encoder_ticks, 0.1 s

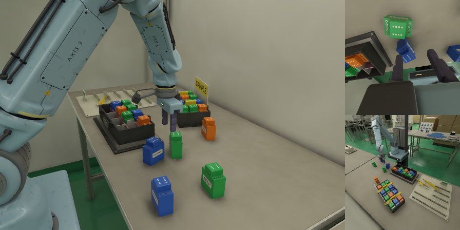R joints 6 32 37 110 -41 54 35, 495 172 126, 0 0 -100, -4 -100 0, 48. Torso joints 530. Base. Camera 166 -470 441, 45 81 -38, 88 -48 1
2114,2418,2473,3305,1576,2658,2443,48,530,0,0,2048

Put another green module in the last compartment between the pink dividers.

2186,2410,2471,3318,1575,2651,2389,48,530,0,0,2048
